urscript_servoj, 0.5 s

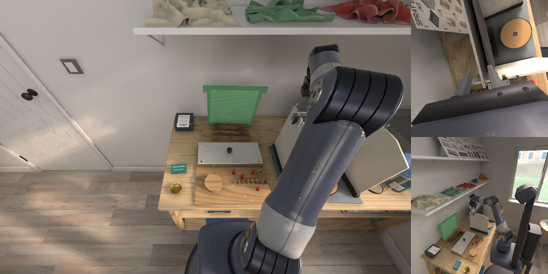R joints 25 37 57 -16 71 -109, 568 -296 367, 12 -35 -93, -99 2 -14, 38. Torso joints 583. Base. Head 0 49. Camera 20 153 786, 66 0 -75, 0 -100 0
servoj([0.4295, 0.6391, 1.0010, -0.2813, 1.2424, -1.9013])
rq_move(166)
set_torso([0.583])
set_base([0.000, 0.000, 0.0000])
set_head([0.0015, 0.8495])

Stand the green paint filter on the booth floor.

servoj([0.2169, 0.5415, 1.1861, -0.3120, 1.1449, -1.6428])
